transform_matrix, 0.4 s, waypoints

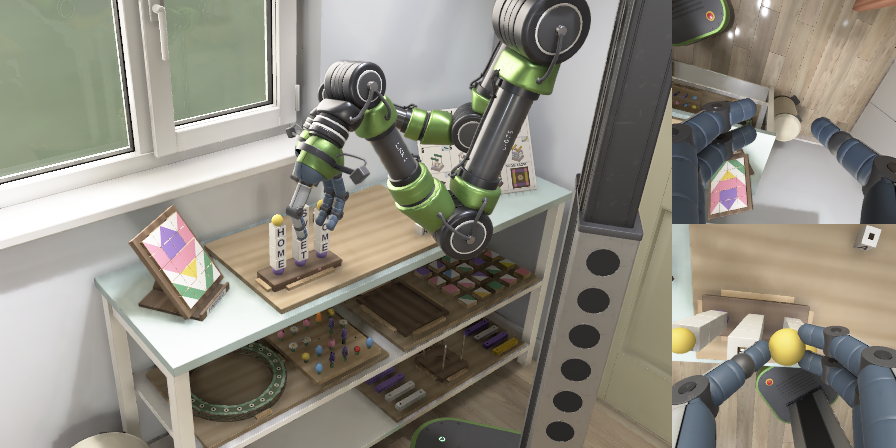R 579 -147 267, 10 -15 -98, -42 -90 10, 19, tips 0 -18 145, 12 19 146, -12 18 146. L 386 449 498, 6 4 -100, 39 92 6, 43, tips 0 30 146, 12 -30 146, -12 -29 146. Base. Camera 104 1421 1075, 21 -84 -49, -96 -26 3
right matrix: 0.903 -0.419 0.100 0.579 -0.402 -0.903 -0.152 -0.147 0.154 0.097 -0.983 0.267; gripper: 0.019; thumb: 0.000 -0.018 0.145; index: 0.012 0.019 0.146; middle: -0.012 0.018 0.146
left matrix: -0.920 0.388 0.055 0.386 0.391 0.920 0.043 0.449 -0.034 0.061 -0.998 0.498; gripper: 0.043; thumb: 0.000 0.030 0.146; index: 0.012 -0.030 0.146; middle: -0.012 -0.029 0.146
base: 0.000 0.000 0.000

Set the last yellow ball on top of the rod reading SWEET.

right matrix: 0.924 -0.367 0.108 0.586 -0.350 -0.925 -0.147 -0.100 0.154 0.098 -0.983 0.271; gripper: 0.004; thumb: 0.000 -0.010 0.142; index: 0.012 0.011 0.144; middle: -0.012 0.011 0.144
left matrix: -0.920 0.388 0.056 0.386 0.391 0.920 0.043 0.450 -0.035 0.062 -0.997 0.498; index: 0.012 -0.029 0.146; middle: -0.012 -0.028 0.146
